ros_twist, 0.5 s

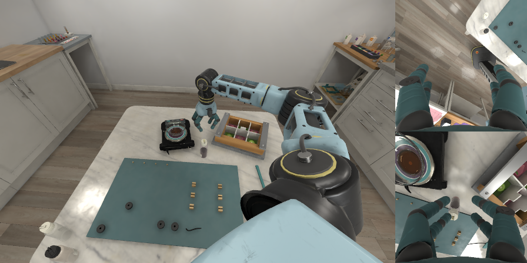R 471 -439 158, 0 -1 -100, -44 -90 1, 37, tips 18 -27 131, 19 27 131, -19 27 131, -19 -27 131. L 359 370 475, 0 0 -100, -19 -98 0, 112, tips 19 66 131, 19 -66 131, -19 -66 131, -19 66 131. Base. Head -43 46. Camera 112 -56 652, 51 -48 -71, -68 -73 0

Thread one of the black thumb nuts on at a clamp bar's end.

right_twist: {linear: {x: -0.010, y: 0.217, z: -0.001}, angular: {x: 0.01, y: -0.01, z: 1.01}}
right_gripper: {position: 0.037}
right_thumb: {thumb_x: 0.000, thumb_y: 0.000, thumb_z: 0.000}
right_index: {index_x: 0.000, index_y: 0.000, index_z: 0.000}
right_middle: {middle_x: 0.000, middle_y: 0.000, middle_z: 0.000}
right_ring: {ring_x: 0.000, ring_y: 0.000, ring_z: 0.000}
left_twist: {linear: {x: 0.000, y: 0.001, z: 0.000}, angular: {x: 0.00, y: 0.00, z: 0.00}}
left_gripper: {position: 0.112}
left_thumb: {thumb_x: 0.000, thumb_y: 0.000, thumb_z: 0.000}
left_index: {index_x: 0.000, index_y: 0.000, index_z: 0.000}
left_middle: {middle_x: 0.000, middle_y: 0.000, middle_z: 0.000}
left_ring: {ring_x: 0.000, ring_y: 0.000, ring_z: 0.000}
cmd_vel: {linear: {x: 0.000, y: 0.000}, angular: {z: 0.000}}
head: {pan: 0.00, tilt: 0.00}
